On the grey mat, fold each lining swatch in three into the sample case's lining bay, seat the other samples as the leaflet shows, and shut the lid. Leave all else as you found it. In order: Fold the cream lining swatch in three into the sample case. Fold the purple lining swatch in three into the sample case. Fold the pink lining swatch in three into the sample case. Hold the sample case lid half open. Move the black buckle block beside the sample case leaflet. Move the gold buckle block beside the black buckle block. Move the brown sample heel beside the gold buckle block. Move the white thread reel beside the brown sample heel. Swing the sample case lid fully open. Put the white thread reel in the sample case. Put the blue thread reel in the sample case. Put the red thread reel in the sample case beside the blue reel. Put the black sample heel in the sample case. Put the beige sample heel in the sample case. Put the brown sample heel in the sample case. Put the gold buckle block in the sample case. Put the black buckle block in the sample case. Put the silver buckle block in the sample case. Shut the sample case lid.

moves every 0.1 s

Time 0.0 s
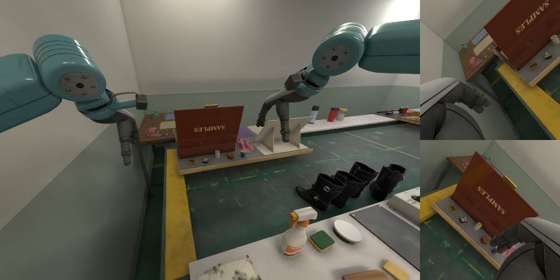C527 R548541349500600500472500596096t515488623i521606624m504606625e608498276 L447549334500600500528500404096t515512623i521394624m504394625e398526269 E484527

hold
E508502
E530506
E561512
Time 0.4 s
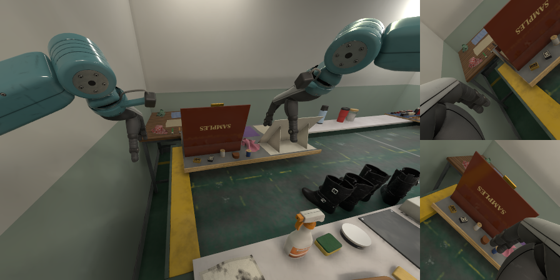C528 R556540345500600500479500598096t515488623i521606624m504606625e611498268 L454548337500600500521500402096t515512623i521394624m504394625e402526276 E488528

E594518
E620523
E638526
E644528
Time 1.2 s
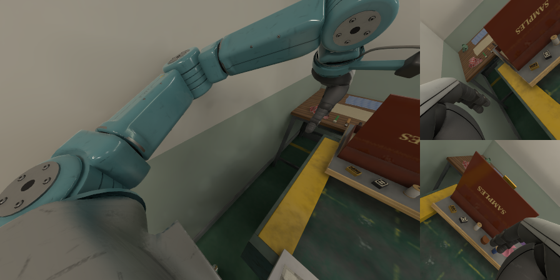C539 R630536241500600500574500568096t515488623i521606624m504606625e592493155 L572544325500600500426500432096t515512623i521394624m504394625e493522340 E548539

hold
hold
hold
hold
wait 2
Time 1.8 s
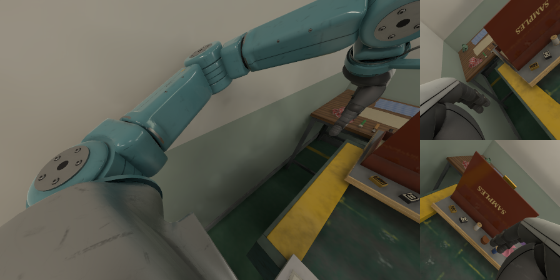C540 R631536232500600500578500562096t515488623i521606624m504606625e587493149 L579544320500600500422500438096t515512623i521394624m504394625e501521340 E552540

hold
E493499
E476497
E452495
E426493
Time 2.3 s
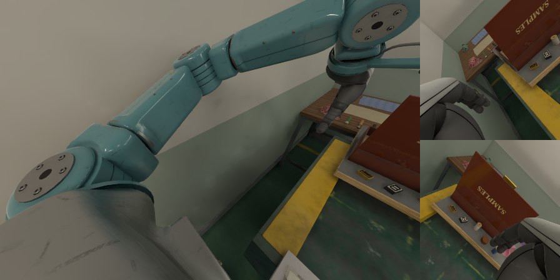C540 R630536244500600500573500569096t515488623i521606624m504606625e593493156 L570544326500600500428500431096t515512623i521394624m504394625e491521340 E547540

E400491
E377489
E358487
E343486
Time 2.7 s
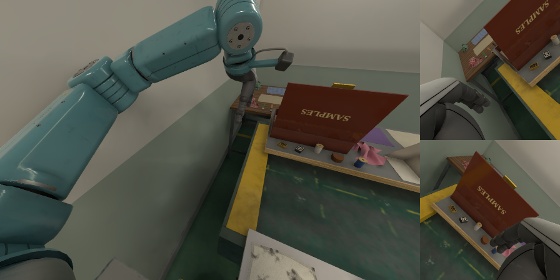C537 R607537303500600500531500595096t515488623i521606624m504606625e617494209 L516545347500600500469500405096t515512623i521394624m504394625e439522321 E518537

E333485
E329484
E330484
E336485
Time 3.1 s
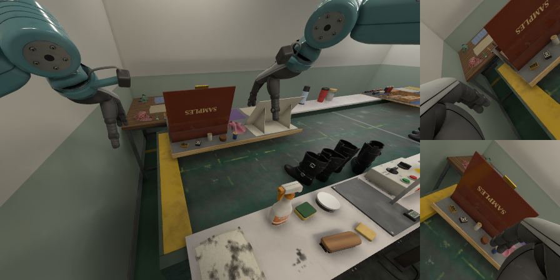C533 R529538355500600500458500591096t515488623i521606624m504606625e600496292 L431546325500600500542500409096t515512623i521394624m504394625e393524254 E475533

E347486
E363488
E383490
E407492
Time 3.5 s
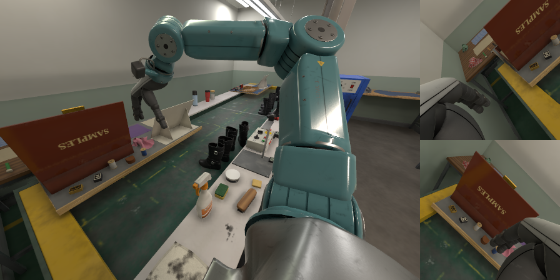C530 R448540346500600500412500548096t515488623i521606624m504606625e543497338 L388548264500600500588500452096t515512623i521394624m504394625e399525184 E439530

E434494
E462496
hold
hold
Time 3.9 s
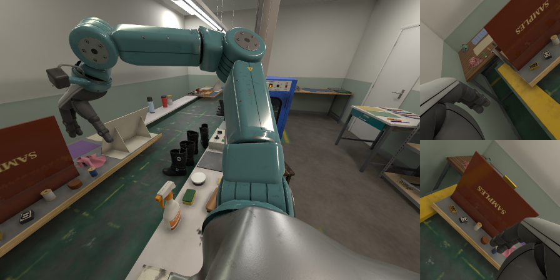C529 R423540331500600500404500527096t515488623i521606624m504606625e517497344 L382548238500600500596500473096t515512623i521394624m504394625e412526162 E426529

hold
hold
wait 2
E502502
E517513
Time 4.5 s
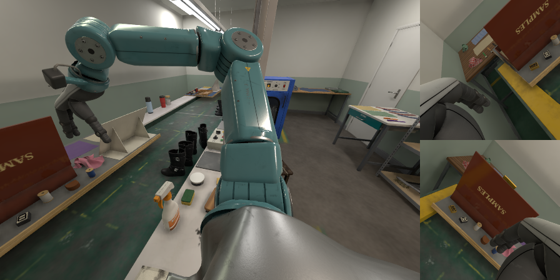C529 R423540331500600500404500527096t515488623i521606624m504606625e517497344 L382548238500600500596500473096t515512623i521394624m504394625e412526162 E426529

E545533
E579558
E609580
E628595
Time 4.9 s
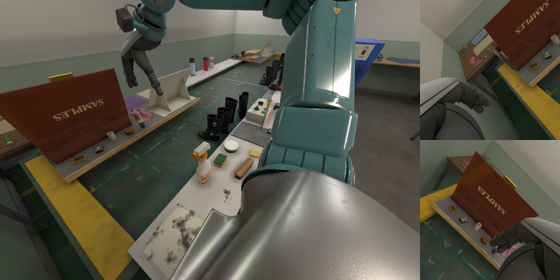C544 R463535354500600500419500559096t515488623i521606624m504606625e556492334 L393542280500600500581500441096t515512623i521394624m504394625e395520200 E446544

E633599
E623591
E600573
E565548
